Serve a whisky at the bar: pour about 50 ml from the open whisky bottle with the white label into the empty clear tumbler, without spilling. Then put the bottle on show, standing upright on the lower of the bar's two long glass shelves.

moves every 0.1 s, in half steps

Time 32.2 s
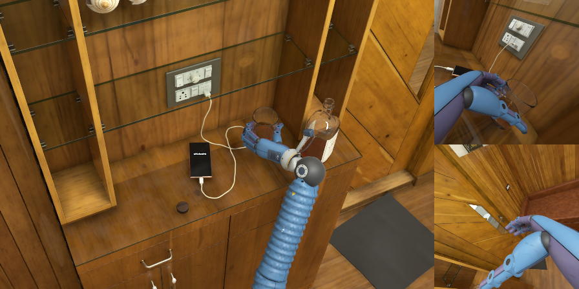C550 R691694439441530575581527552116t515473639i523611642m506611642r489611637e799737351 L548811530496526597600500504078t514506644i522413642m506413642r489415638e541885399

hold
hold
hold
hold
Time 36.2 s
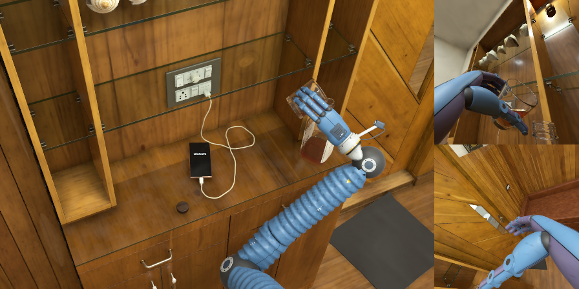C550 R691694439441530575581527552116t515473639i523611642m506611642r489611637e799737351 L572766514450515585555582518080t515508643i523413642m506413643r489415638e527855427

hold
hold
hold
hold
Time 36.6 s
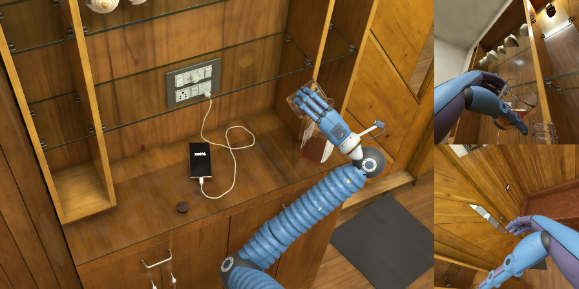C550 R691694439441530575581527552116t515473639i523611642m506611642r489611637e799737351 L572766514450515585555582518080t515508643i523413642m506413643r489415638e528855427

hold
L503496497501500502500
L505496496499500502500
L505498496497500505500
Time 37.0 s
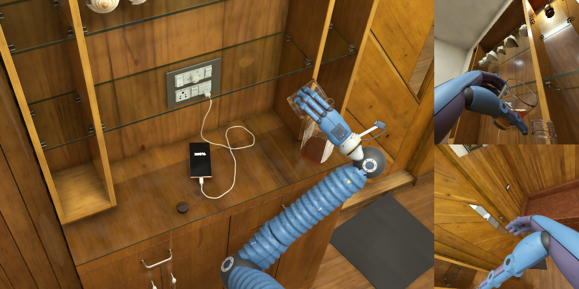C550 R691694439441530575581527552116t515473639i523611642m506611642r489611637e799737351 L573766514450515585554582518080t515508643i523413642m506413643r489415638e528855427

L507498496498500507500
L510500497498500507500
L510500497498500507500
L508500498498500507500
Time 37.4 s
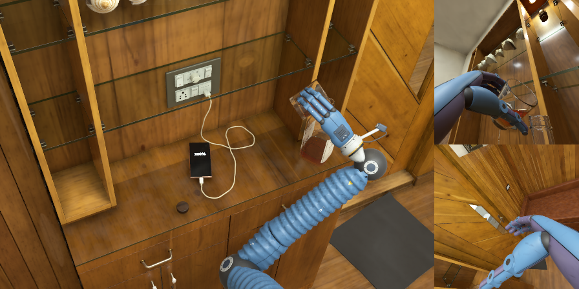C550 R691694439441530575581527552116t515473639i523611642m506611642r489611637e799737351 L575767514449514585550585516080t515508643i523413642m506413643r489415638e527855427

L507498496498500509500t500479504
L505496496498500509500
L505496496498500507500
L503494497497500505500
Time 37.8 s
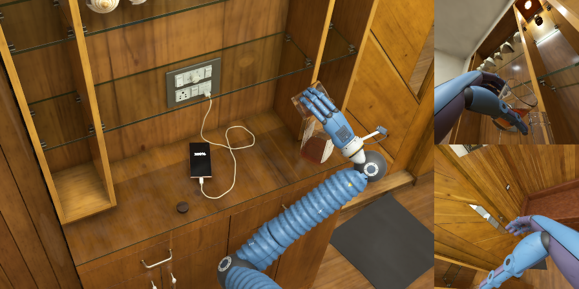C550 R691694439441530575581527552116t515473639i523611642m506611642r489611637e799737351 L576767514448512585545588515080t515508643i523413642m506413643r489415638e525855426

L501494498499500504500
L501494498499500504500
L501494498499500504500
hold
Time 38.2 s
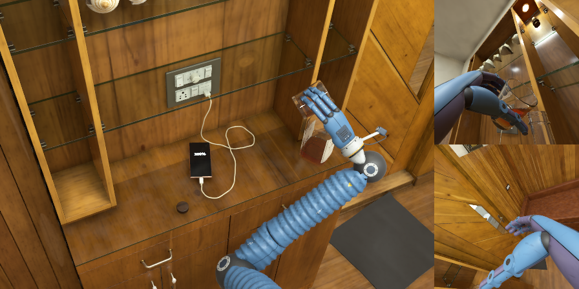C550 R691694439441530575581527552116t515473639i523611642m506611642r489611637e799737351 L576767514448512584543589514080t515508643i523413642m506413643r489415638e524854426

hold
hold
hold
hold
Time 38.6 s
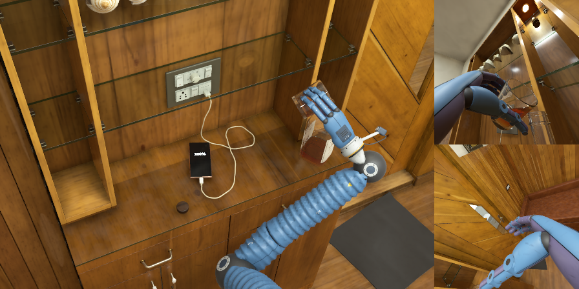C550 R691694439441530575581527552116t515473639i523611642m506611642r489611637e799737351 L576767514448511584543589514080t515508643i523413642m506413643r489415638e524854426

hold
hold
hold
L501494498501500502500
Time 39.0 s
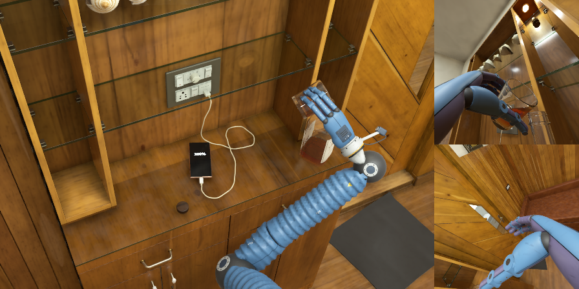C550 R691694439441530575581527552116t515473639i523611642m506611642r489611637e799737351 L576767514448511584543589514080t515508643i523413642m506413643r489415638e524854426

hold
L499494496499500502500
hold
hold
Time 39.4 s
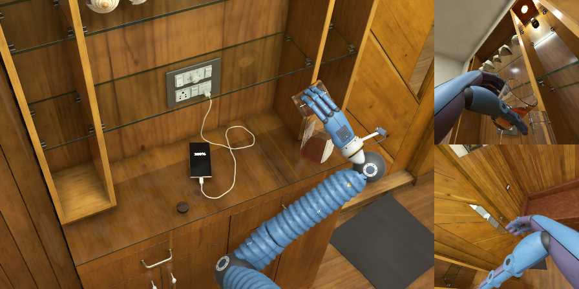C550 R691694439441530575581527552116t515473639i523611642m506611642r489611637e799737351 L576766514447511584541590514080t515508643i523413642m506413643r489415638e524854426

L501494498501500502500t499480504m499509499r501504500
L501494498499500502500
L501494498499500502500e494494502
hold
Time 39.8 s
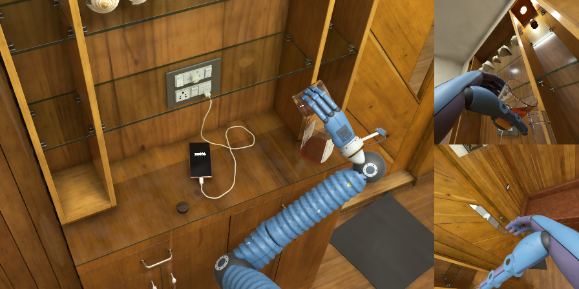C550 R691694439441530575581527552116t515473639i523611642m506611642r489611637e799737351 L576766514447511584540591513079t514508643i523414642m505414643r490415638e523853426

L499494498501500502500
hold
hold
hold
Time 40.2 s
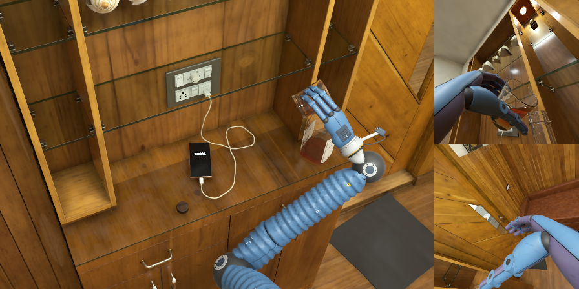C550 R691694439441530575581527552116t515473639i523611642m506611642r489611637e799737351 L576766514447511584540591513079t514508643i523414642m505414643r490415638e522853426

hold
Lt501480504r500504499
hold
hold
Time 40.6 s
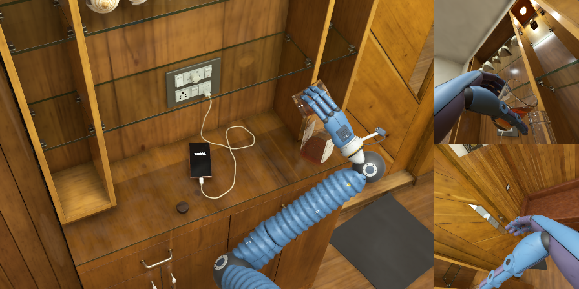C550 R691694439441530575581527552116t515473639i523611642m506611642r489611637e799737351 L576766514447511584540591513079t514508643i523414642m505414643r489416638e522853426

hold
hold
L501494496501500502500
L501494496499500502500
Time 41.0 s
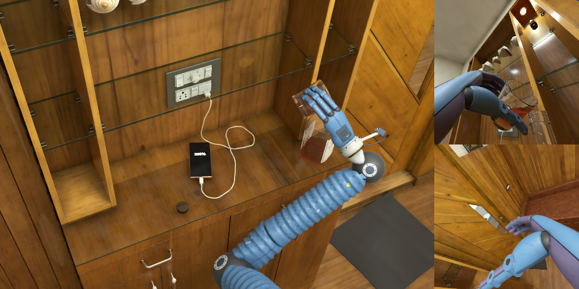C550 R691694439441530575581527552116t515473639i523611642m506611642r489611637e799737351 L576766514447510584539591513079t514508643i523414642m505414643r489416638e522853426

L501494498499500502500
L501494498
L501494498501500502500
hold
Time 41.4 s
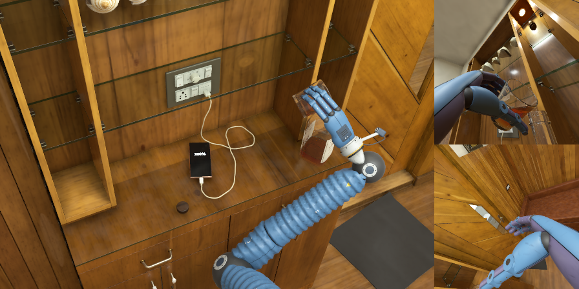C550 R691694439441530575581527552116t515473639i523611642m506611642r489611637e799737351 L576766514447510584538592513079t514508643i523414642m505414643r489416638e522852426

hold
hold
hold
hold
